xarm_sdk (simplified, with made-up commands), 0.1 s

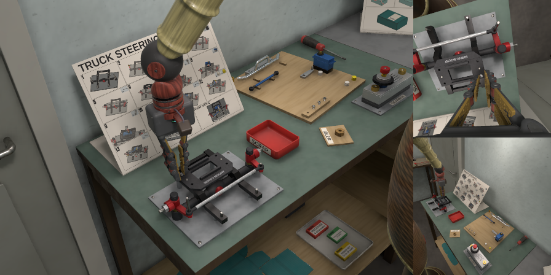R 489 448 958, 0 -1 -100, 10 100 -1, 13. Base. Camera -200 773 1621, 68 -40 -61, -55 -83 -7
arm.set_servo_cartesian([489.4, 448.4, 958.2, -179.6, -0.1, 174.4])
arm.set_gripper_position(85)
base.move(0.0, 0.0, 0.0)

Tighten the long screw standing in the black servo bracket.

arm.set_servo_cartesian([489.5, 450.7, 958.2, -180.0, -0.5, 196.4])
arm.set_gripper_position(145)
base.move(0.1, 0.0, 0.0)
